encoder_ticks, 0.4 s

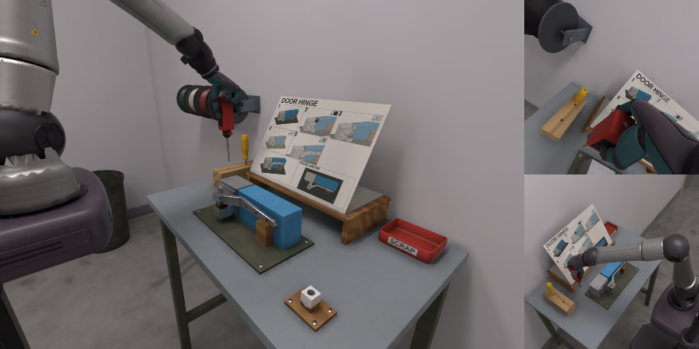R joints -46 21 -23 97 -15 31 38, 556 218 299, 0 1 -100, 100 -1 0, 36, tips 14 20 124, 24 71 126, 6 72 125, -10 43 56, -22 41 51. Torso joints 775. Base. Camera 116 -547 416, 57 74 -35, 79 -61 -1
1524,2283,1786,3148,1882,2404,2478,36,14,20,124,24,71,126,6,72,125,-10,43,56,-22,41,51,775,0,0,2048

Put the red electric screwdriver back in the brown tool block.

1477,2411,1787,2999,1924,2436,2535,21,16,50,115,22,57,122,6,56,120,-10,43,56,-21,41,51,776,0,0,2048
